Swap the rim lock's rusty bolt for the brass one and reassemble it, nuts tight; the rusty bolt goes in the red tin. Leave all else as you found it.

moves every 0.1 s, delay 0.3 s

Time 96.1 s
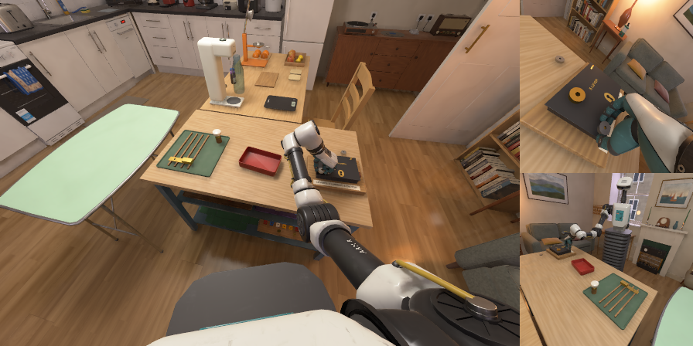C552 R574647369500600501597500475023t515528625i524564626m507565626r490541566l479539560e543610295 E492549

R498498499500464500500t501517495i499495497m499494497r500500497
R499498498500445500500t500513497i499494498l501500497
R499498498500435500500t500509498i499494499m500495499r500500497
R500498499501434500500m500495498r500500497l501501497
R500498499501433499500t499511497i499493498m500494498
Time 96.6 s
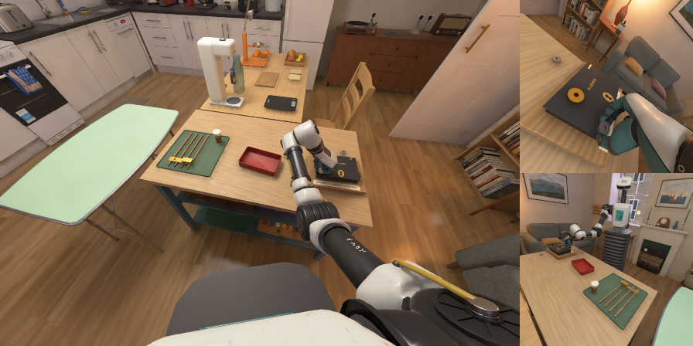C552 R574647369500600500599500487019t516529624i524563625m506564625r490541564l479539558e543612292 E492549

R500498499501434499500t499513496i499492497r500500497l500500498
R499498499500435499500m500494498l500500498
R499498499500436500500r500501497l500500498
R500498499500438501500l500501498
R500498499500439501500
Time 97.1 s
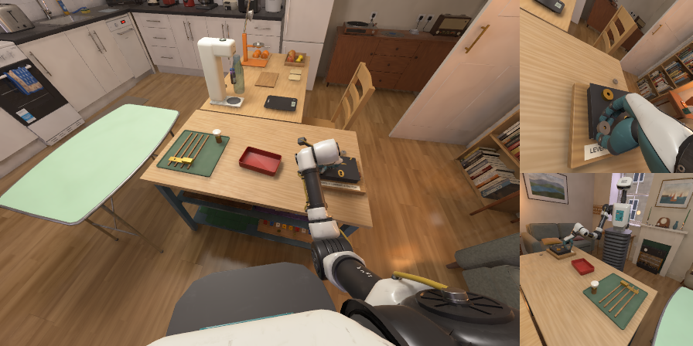C552 R574647369500600500559500581019t516529624i524562625m506564625r490541560l479540554e555626274 E492549

R500498499500440501500
R499498499500441501500r500501499l500501499
R500498499500442501500
R500498500500442501500
R500497500500443501500
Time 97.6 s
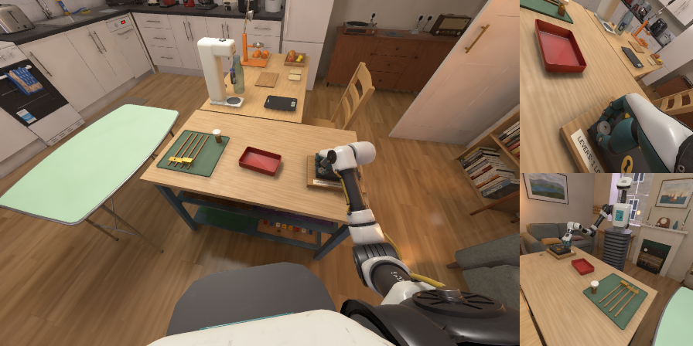C552 R573647369501600500462501592018t515530624i524562625m506564625r490541557l478541552e580620271 E492549

R499498500500446501500
R499498500500451500500t500510497i499495499m500495498r500501500
R499497499500467500500t500503499i500498499m500498499
R499497499500484500500t499499500i500501500m500501500r500499500
Rt499497500i500503500m500504500r500499500
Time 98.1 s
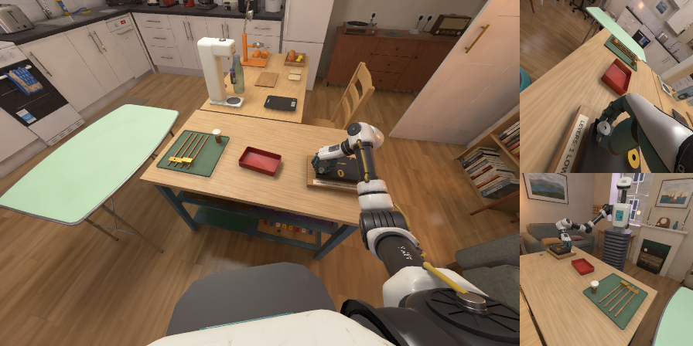C552 R573647369500600501403500525018t515529624i524562625m506563625r490542556l478542551e581607289 E492549

R499497499500503500500t499496500i500505500m500506500
R499497499499520500500t499495500i499507500m500506500r500499504l500498504
R499498498499537500500t499497500l500499503
R500499497500549500500r500499507l501498506
R499498498501554500500
